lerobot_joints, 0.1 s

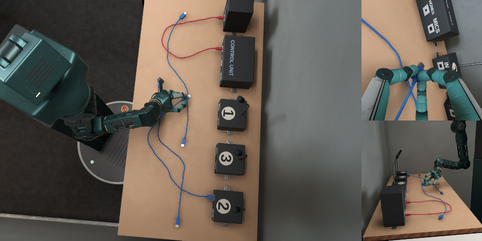R joints -37 -19 125 41 -80 31, 298 287 71, 56 65 -51, 82 -37 44, 5, tips 0 -16 151, 0 0 143, -14 8 151. Torso joints 682. Base. Camera 483 -72 1487, -10 18 -98, 87 49 0
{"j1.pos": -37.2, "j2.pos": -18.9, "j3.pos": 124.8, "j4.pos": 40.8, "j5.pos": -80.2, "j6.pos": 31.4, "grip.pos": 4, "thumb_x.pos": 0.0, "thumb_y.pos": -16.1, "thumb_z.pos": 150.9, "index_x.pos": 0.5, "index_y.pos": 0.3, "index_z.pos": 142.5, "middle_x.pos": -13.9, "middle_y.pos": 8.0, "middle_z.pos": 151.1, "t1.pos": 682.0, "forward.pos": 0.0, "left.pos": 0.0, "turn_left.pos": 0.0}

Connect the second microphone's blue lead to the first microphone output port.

{"j1.pos": -37.2, "j2.pos": -18.8, "j3.pos": 124.5, "j4.pos": 36.4, "j5.pos": -74.0, "j6.pos": 38.8, "grip.pos": 0, "thumb_x.pos": -1.0, "thumb_y.pos": 3.9, "thumb_z.pos": 139.9, "index_x.pos": -5.7, "index_y.pos": -3.8, "index_z.pos": 139.2, "middle_x.pos": 9.1, "middle_y.pos": -10.0, "middle_z.pos": 133.0, "t1.pos": 682.0, "forward.pos": 0.0, "left.pos": 0.0, "turn_left.pos": 0.0}
